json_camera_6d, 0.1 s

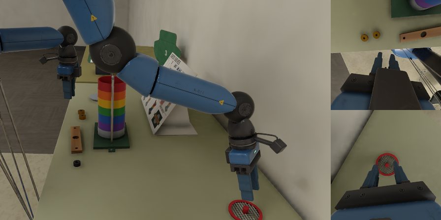R 219 206 704, 19 96 21, -53 28 -80, 42. L -377 -61 1074, -9 92 39, -5 38 -92, 22. Base. Camera 513, 9 -92 -38
{"right": {"position": [0.219, 0.206, 0.704], "rotation": [0.823, -0.046, -0.566, -0.533, 0.280, -0.799], "gripper": 0.042}, "left": {"position": [-0.377, -0.061, 1.074], "rotation": [0.994, 0.107, -0.012, -0.053, 0.382, -0.922], "gripper": 0.022}, "base": [0.000, 0.000, 0.000]}

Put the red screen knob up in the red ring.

{"right": {"position": [0.221, 0.214, 0.703], "rotation": [0.823, -0.049, -0.566, -0.533, 0.280, -0.798], "gripper": 0.042}, "left": {"position": [-0.378, -0.061, 1.074], "rotation": [0.994, 0.107, -0.012, -0.053, 0.382, -0.923], "gripper": 0.022}, "base": [0.000, 0.000, 0.000]}
